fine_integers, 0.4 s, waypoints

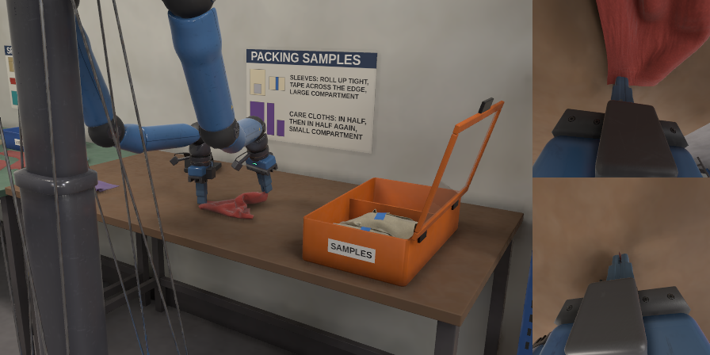R 618 -57 55, 34 -1 -94, -17 -98 -5, 3. L 495 116 14, 1 0 -100, -97 -26 -1, 0. Base. Camera -800 -984 560, 81 53 -27, 55 -84 0
61810,-5729,5461,-30622,2802,-5304,329,49468,11601,1376,-24892,19078,-179,0,0,0,0

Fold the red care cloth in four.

61890,-5805,5424,-30643,2826,-5322,78,49221,11643,3859,-25304,18523,-147,1300,1,13,-1
